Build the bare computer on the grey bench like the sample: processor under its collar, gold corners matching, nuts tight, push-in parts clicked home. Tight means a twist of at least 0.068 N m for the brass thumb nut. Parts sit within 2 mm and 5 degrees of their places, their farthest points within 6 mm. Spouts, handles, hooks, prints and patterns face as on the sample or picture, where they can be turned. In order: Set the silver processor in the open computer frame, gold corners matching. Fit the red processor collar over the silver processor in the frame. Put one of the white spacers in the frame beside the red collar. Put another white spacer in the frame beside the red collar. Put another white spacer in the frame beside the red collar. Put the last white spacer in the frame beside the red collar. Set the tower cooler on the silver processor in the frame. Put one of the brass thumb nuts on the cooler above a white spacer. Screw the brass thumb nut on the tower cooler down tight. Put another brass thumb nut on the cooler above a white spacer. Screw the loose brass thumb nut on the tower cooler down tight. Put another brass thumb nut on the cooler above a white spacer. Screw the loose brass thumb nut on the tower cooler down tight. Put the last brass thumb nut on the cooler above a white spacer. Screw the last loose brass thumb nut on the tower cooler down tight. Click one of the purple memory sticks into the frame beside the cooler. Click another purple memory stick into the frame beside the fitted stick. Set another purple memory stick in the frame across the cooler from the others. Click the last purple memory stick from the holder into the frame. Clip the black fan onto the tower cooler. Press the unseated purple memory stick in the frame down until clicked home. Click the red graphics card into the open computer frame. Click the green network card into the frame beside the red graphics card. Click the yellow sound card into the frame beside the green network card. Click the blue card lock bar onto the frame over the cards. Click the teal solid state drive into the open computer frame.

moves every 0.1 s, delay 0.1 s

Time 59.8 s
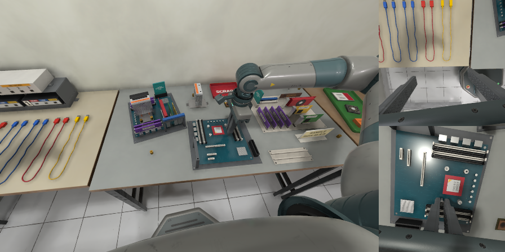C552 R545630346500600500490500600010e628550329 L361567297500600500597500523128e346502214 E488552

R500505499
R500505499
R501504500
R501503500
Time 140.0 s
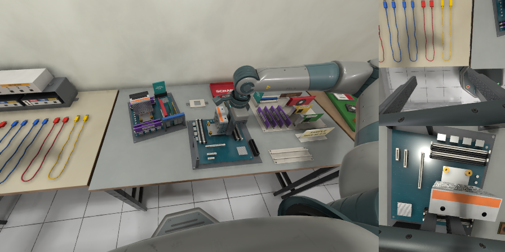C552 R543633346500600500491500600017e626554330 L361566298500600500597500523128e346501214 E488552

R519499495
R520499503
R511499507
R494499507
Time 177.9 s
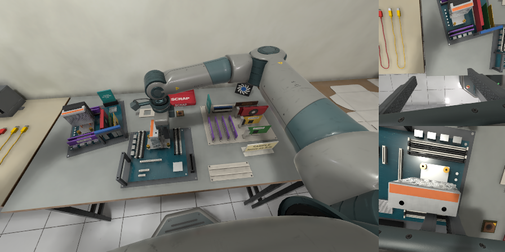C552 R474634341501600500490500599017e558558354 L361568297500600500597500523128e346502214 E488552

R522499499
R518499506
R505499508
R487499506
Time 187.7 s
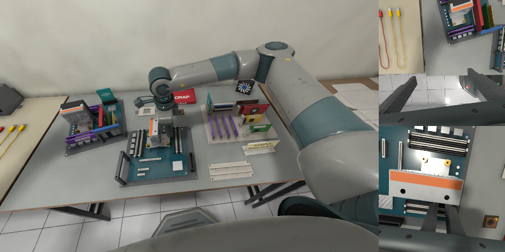C552 R478631342501600500490500600018e561555354 L361564297500600500597500523128e346501214 E488552

R483499493
R497499492
R514499493
R521499500
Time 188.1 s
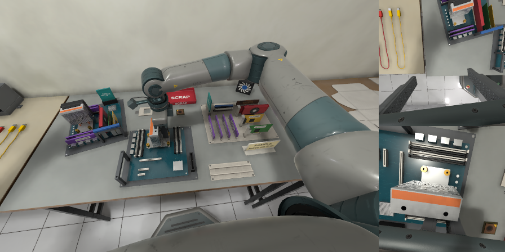C552 R476631340501600500490500600017e559556354 L361565297500600500597500523128e347501214 E488552

R516499506
R505499507500496500500
R495499502500488500500
R492499498500473500500e489496500
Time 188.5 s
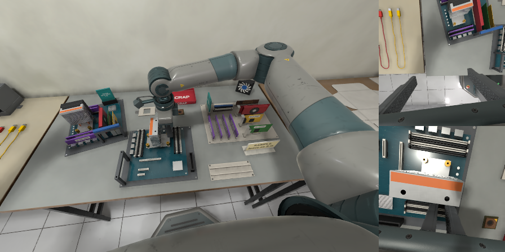C552 R478631342500600500486500599017e561556354 L361565297500600500597500523128e346501214 E488552

R494499497500454500500e491495500
R498499498500451500500e495495500
R501500498500465500500
hold
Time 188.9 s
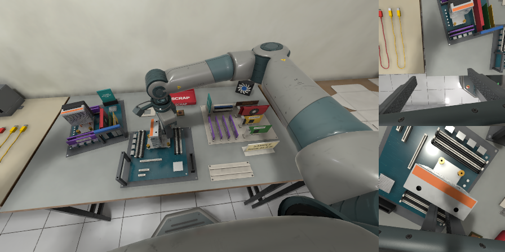C552 R477633342501600500444500583017e560556354 L361566297500600500597500523128e346501214 E488552

hold
R501499499500498500484
hold
hold
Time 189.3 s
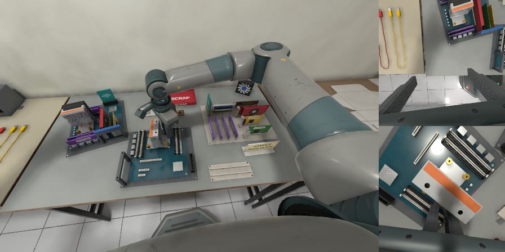C552 R477633341501600500439500579012e560556354 L361566297500600500597500523128e346501214 E488552

hold
R501499500500512500500
R501499500500534500500
R501499500500556501500
R501499500500568501500
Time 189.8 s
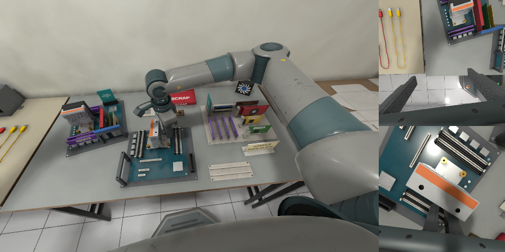C552 R477633341501600500464500593012e560556354 L361566297500600500597500523128e346501214 E488552

R501499500501561501500
R500499500501540500500
hold
hold
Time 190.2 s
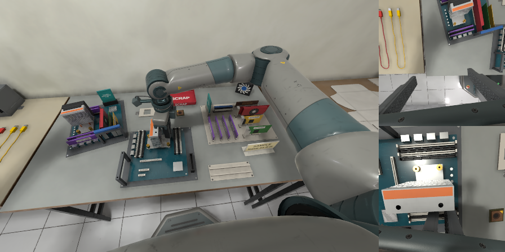C552 R477633341501600500515500599012e560558354 L361566297500600500597500523128e346501214 E488552

hold
hold
R501499500500521501500e500499500
R501499500500539501500
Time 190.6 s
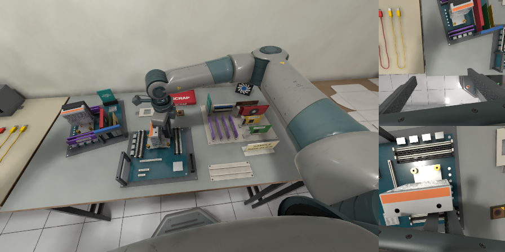C552 R477633341501600500521500598012e560558354 L361566297500600500597500523128e346501214 E488552

R501499500500538500500
R501499500500524500500
hold
hold
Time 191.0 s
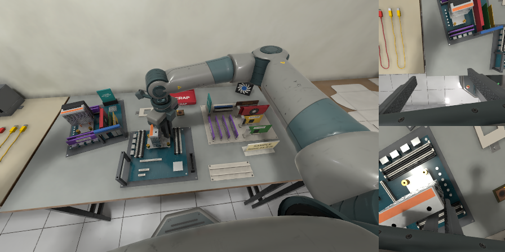C552 R477632341500600500552500585012e560558354 L361566297500600500597500523128e346501214 E488552

hold
hold
R501499500501500500510
R501499500501500500505
hold
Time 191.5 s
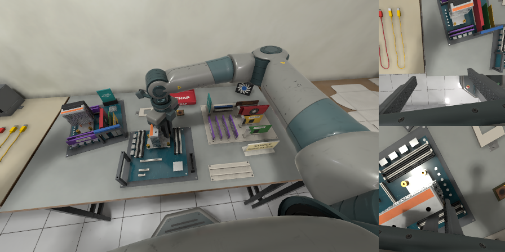C552 R477632342500600500553500585019e560558354 L361566297500600500597500523128e346501214 E488552

hold
R501499498500490500500
R501499499500473500500
R501499499500456500500
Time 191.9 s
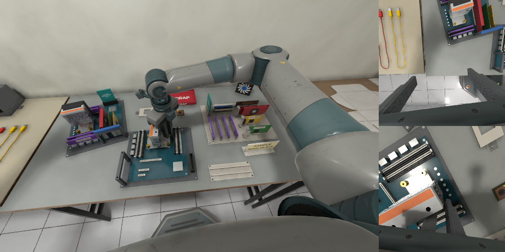C552 R477632341500600500548499588017e560558354 L361566297500600500597500523128e346501214 E488552

R501500499500447500500
R503500498500453500500
R506499497500469500500
R509499499
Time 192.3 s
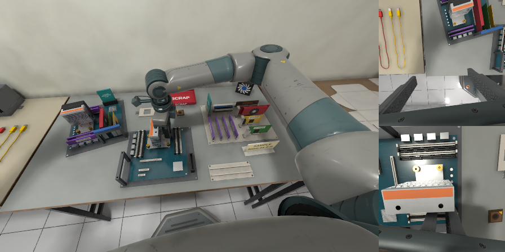C552 R477633341500600501498499600017e560557354 L361566297500600500597500523128e346501214 E488552

R509499504
R501499506
R488499504
R482499498
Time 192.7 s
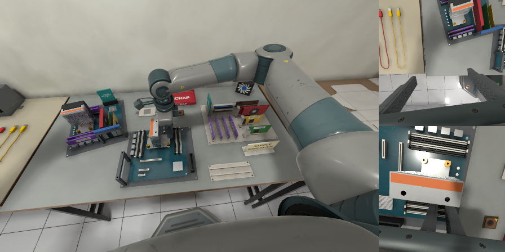C552 R478633342501600500490500599018e561557354 L361566297500600500597500523128e346501214 E488552

R484499493
R498499492
R514499493
R522499500
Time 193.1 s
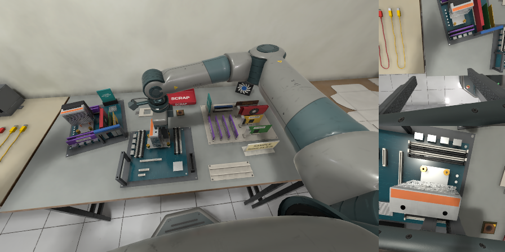C552 R475633340501600500490500599017e559557354 L361566297500600500597500523128e346501214 E488552

R518499506
R504499508
R487499505e484499500
R480500499e477499500
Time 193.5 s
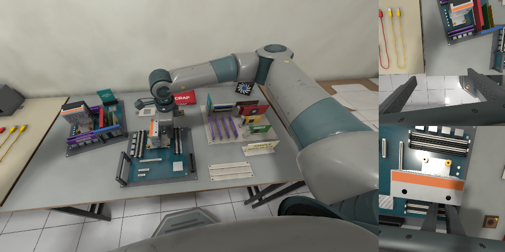C552 R479632342500600500490500599017e561557354 L361566297500600500597500523128e346501214 E488552

R483499493e481499500
R497500492e495500500
R514499493e511500500
R522499500e521499500
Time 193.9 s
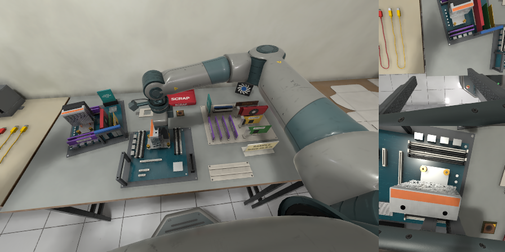C552 R475633341501600500490500599017e559557354 L361567297500600500597500523128e346502214 E488552

R518499506
R504499508
R486499505
R480499499
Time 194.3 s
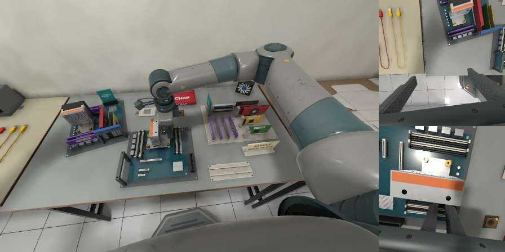C552 R479633342500600500490500600017e561556354 L361566297500600500597500523128e346501214 E488552

R484499493
R497499492
R515499493500500501500
R522499500
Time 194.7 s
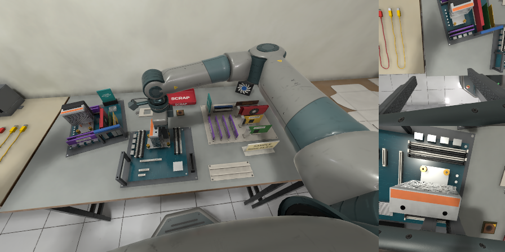C552 R475633340501600500490500599017e559556354 L361566297500600500597500523128e346501214 E488552

R518499506
R504499508
R486499505
R480500499
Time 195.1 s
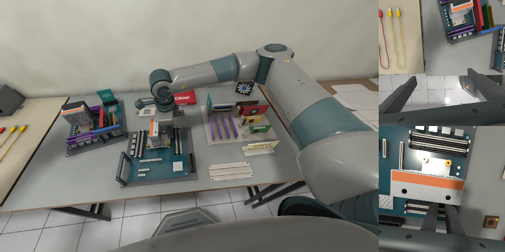C552 R479633342500600500490500599017e561557354 L361566297500600500597500523128e346501214 E488552

R484499493
R498499492
R514499493
R521499500
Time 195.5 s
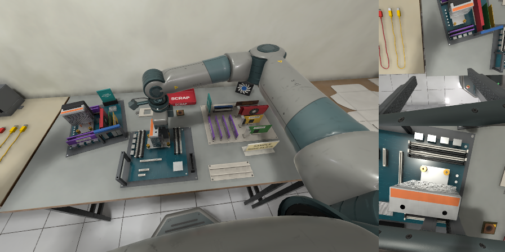C552 R475633340500600500490500599017e559557354 L361566297500600500597500523128e346501214 E488552

R515499506
R505499507500496500500
R495499502500488500500
R492500498500473500500
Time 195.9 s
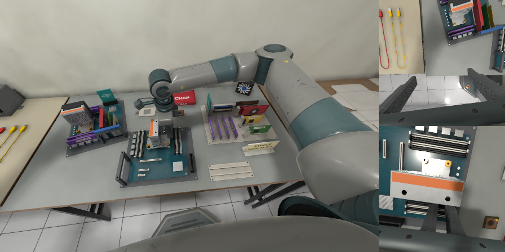C552 R478633342500600500488500599017e562557354 L361566297500600500597500523128e346501214 E488552

R494499497500454500500
R498499497500452500500e494495500
R501499498500465500500
hold
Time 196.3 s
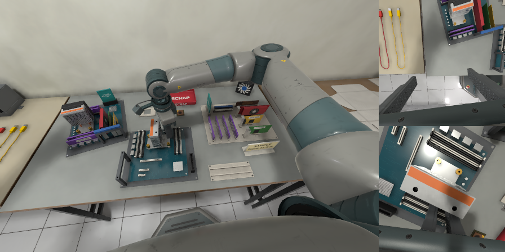C552 R477633341500600500447500585017e560556354 L361567297500600500597500523128e346501214 E488552

hold
R501499500500498500484
hold
hold
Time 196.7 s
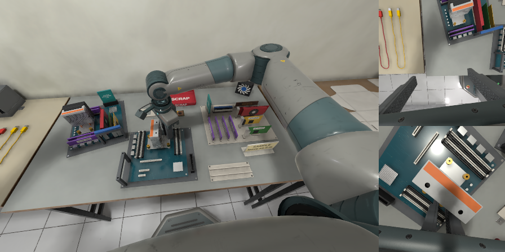C552 R477634341500600500439500579012e560557354 L361567297500600500597500523128e346502214 E488552

hold
R501499500500513500500
R501499500500535500500
R501499499501556500500
R500499499501568500500
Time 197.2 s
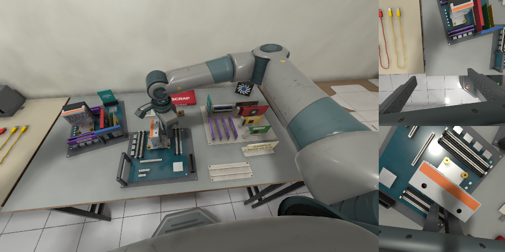C552 R477634341501600500456501590012e560557354 L361567297500600500597500523128e346502214 E488552

R500499499501560500500e498504500
R500499500500540501500
R501499500
hold
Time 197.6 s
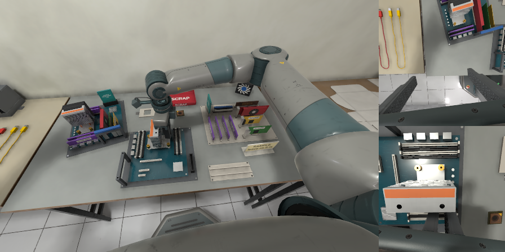C552 R477633341501600500514500599012e560558354 L361567297500600500597500523128e346502214 E488552

hold
hold
R501499500500521500500
R501499500500538500500
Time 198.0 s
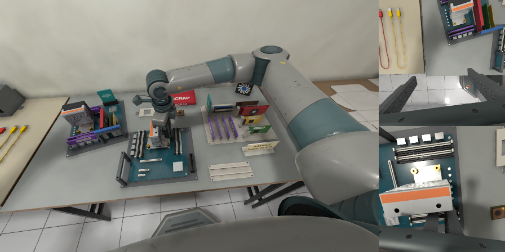C552 R477633341500600500518500598012e560558354 L361567297500600500597500523128e346501214 E488552

R501499500500538500500
hold
hold
hold
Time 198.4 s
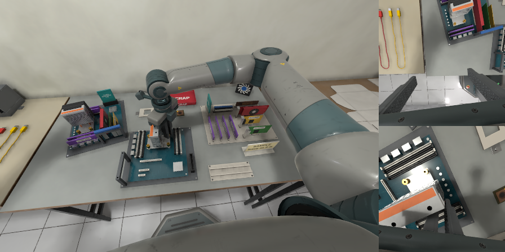C552 R477633341500600500551500586012e561559354 L361567297500600500597500523128e346501214 E488552

hold
hold
R501499500501500500510
R501499500501500500505
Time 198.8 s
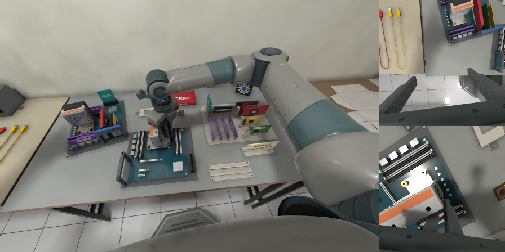C552 R477633341500600500552500585014e561559354 L361567297500600500597500523128e346502214 E488552

R501499499
hold
R501499499500490500500
R501499499500473500500
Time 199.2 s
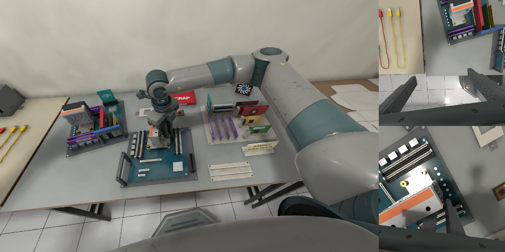C552 R477633341500600500552500585017e560559354 L361567297500600500597500523128e346502214 E488552

R501499499500457500500
R501499499500447500500
R503499498500453500500e499494500
R506499497500469500500
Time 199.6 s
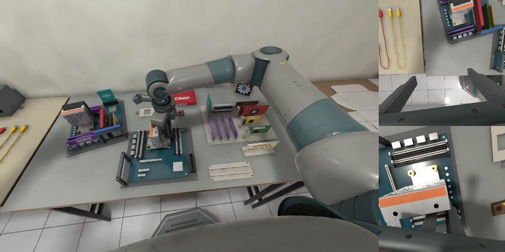C552 R477633341500600500510500600017e560558354 L361567297500600500597500523128e346501214 E488552

R509499499
R509500504
R501500506
R488500504
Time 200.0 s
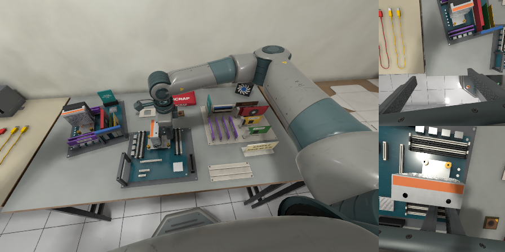C552 R479634342500600500490500600017e562558354 L361568297500600500597500523128e346502214 E488552

R482499498
R485499493500500500500
R498499492
R514499493
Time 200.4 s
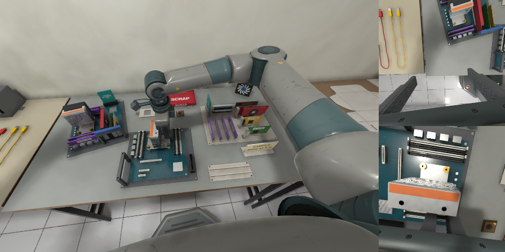C552 R474634341501600500490500599017e558558354 L361568297500600500597500523128e346502214 E488552

R521499499
R518499506
R504499508
R487499506
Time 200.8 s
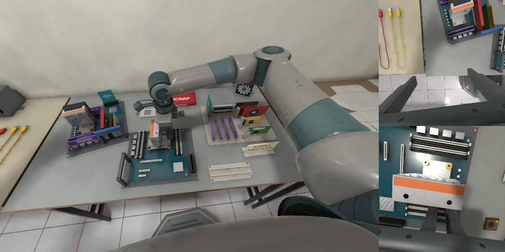C552 R479634341500600500490500599017e563558354 L361567297500600500597500523128e346502214 E488552

R480499499
R483499493
R497499492
R514499493
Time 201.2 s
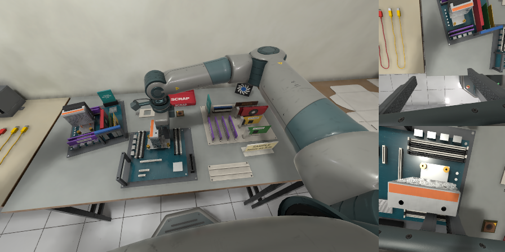C552 R474634341501600500490501599017e558558354 L361568297500600500597500523128e346502214 E488552

R522499499
R518499506
R504499508
R487499506
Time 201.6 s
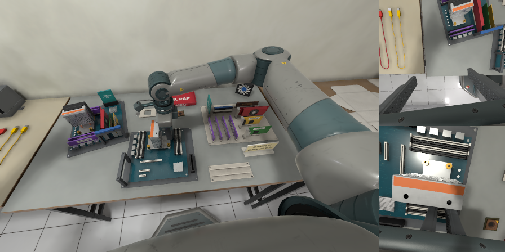C552 R479634341500600500490500599017e563558354 L361567297500600500597500523128e346502214 E488552

R480499499
R484499493
R498499492
R515499493
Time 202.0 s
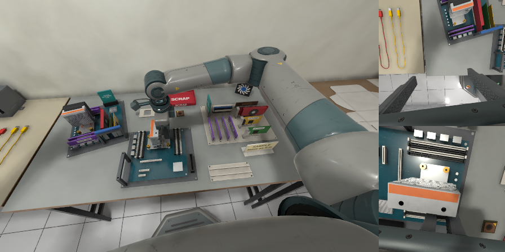C552 R474634341501600500490501599017e558559354 L361568297500600500597500523128e346502214 E488552

R522499500e518497500
R517499506
R504499508
R486499505
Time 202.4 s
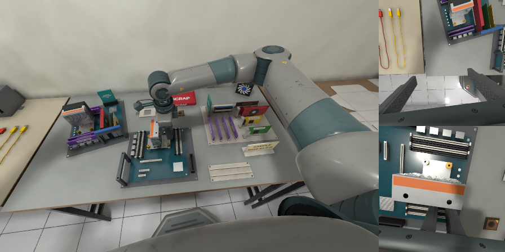C552 R479633342500600500490500599017e563557354 L361567297500600500597500523128e346502214 E488552

R480499499
R484499493
R498499492
R514499493
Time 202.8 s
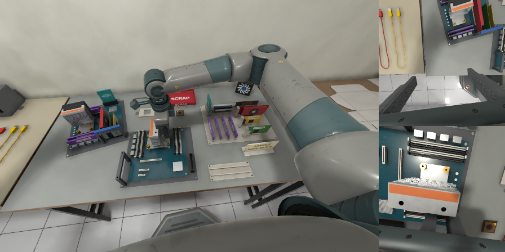C552 R474633341501600500490501599017e558557354 L361567297500600500597500523128e346502214 E488552

R521499500
R515499506
R505499507500496500500
R495500502500488500500
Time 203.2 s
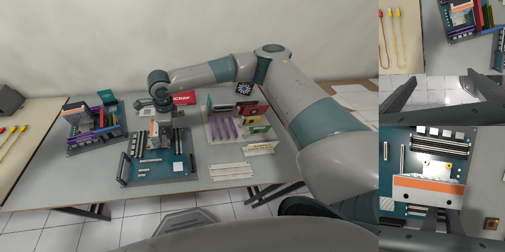C552 R479633342500600500490500599017e562557354 L361566297500600500597500523128e346501214 E488552

R492500498500473500500
R494500497500454500500
R498499498500452500500
R501499498500465500500
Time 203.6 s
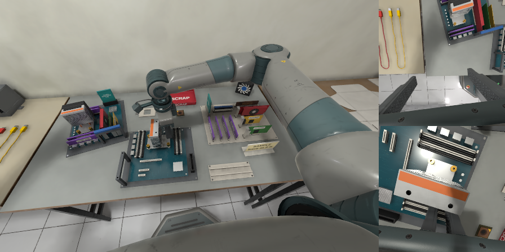C552 R477633342501600500458500591017e560557354 L361567297500600500597500523128e346502214 E488552

hold
R501499499
R501499500500498500483
hold
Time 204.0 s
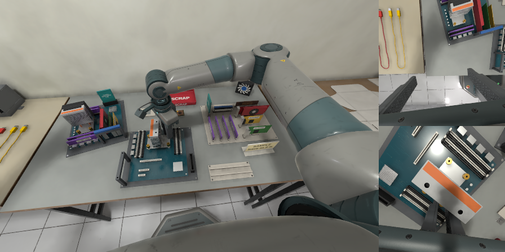C552 R477633341501600500439501579017e560556354 L361567297500600500597500523128e346501214 E488552

hold
hold
R501499500501513500500
R501499500501535500500e499501500
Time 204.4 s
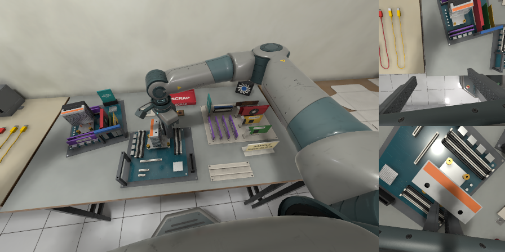C552 R477633341501600500441501580012e560556354 L361567297500600500597500523128e346502214 E488552

R501499500501556500500
R500499499500568501500
R500499499500560501500
R500499500500540501500
